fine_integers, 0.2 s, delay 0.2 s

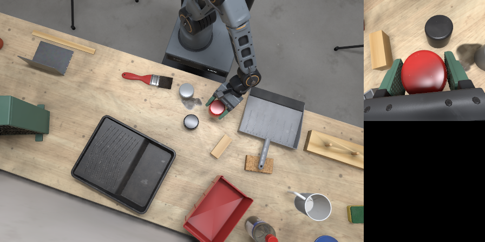R 379 184 98, 70 -37 -61, -47 -89 0, 61. Camera 628 126 1173, -15 -5 -99, -32 95 0
37944,18392,9801,25655,-6356,12701,6127

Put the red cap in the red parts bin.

39071,18969,10406,25703,-6243,12758,5807
